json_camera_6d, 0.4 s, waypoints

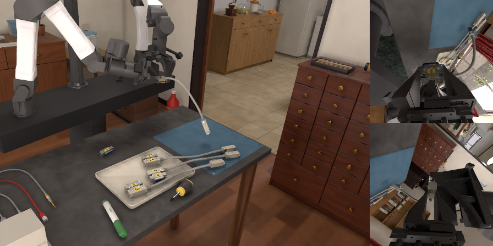R -112 -175 1202, 90 13 42, 9 -99 12, 16. L -87 -174 1229, -7 99 -10, 84 1 -55, 54. Camera 617, 8 -88 -46
{"right": {"position": [-0.112, -0.175, 1.202], "rotation": [-0.429, 0.072, 0.901, 0.085, -0.989, 0.119], "gripper": 0.016}, "left": {"position": [-0.087, -0.174, 1.229], "rotation": [0.542, 0.127, 0.831, 0.837, 0.006, -0.547], "gripper": 0.054}}

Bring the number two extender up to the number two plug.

{"right": {"position": [-0.109, -0.175, 1.210], "rotation": [-0.433, 0.055, 0.900, 0.083, -0.991, 0.101], "gripper": 0.006}, "left": {"position": [-0.085, -0.175, 1.236], "rotation": [0.541, 0.096, 0.835, 0.838, 0.015, -0.545], "gripper": 0.045}}
